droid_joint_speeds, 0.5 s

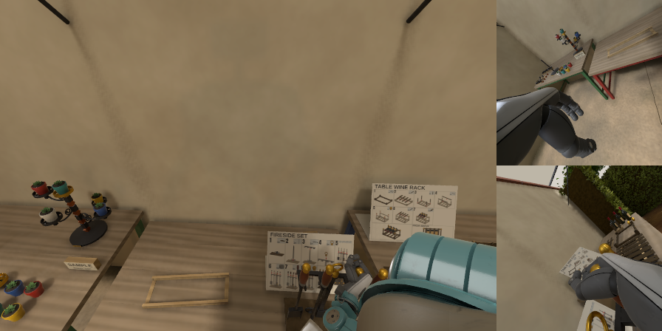R joints -26 15 9 70 91 67 47, 178 -598 1063, 78 -63 0, -63 -78 0, 0, tips 35 65 102, 21 41 66, 5 41 65. L joints -63 33 12 104 48 -8 -13, 95 420 983, 0 0 -100, -100 0 0, 49, tips 15 -15 124, 21 -79 126, 4 -79 125. Torso joints 627. Base. Head -41 33. Camera 79 -58 1706, 64 -55 -54, -65 -76 0

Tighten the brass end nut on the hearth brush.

[-0.20, 0.19, -0.17, 0.01, -0.23, -0.15, 0.36, 1.00, 0.000, 0.000, 0.000, 0.000, 0.000, 0.000, 0.002, -0.001, -0.001, 0.00, 0.00, 0.00, 0.00, 0.00, 0.00, 0.00, 0.49, 0.000, 0.000, 0.000, 0.000, 0.000, 0.000, 0.000, 0.000, 0.000, 0.000, 0.000, 0.000, 0.000, 0.00, 0.00]
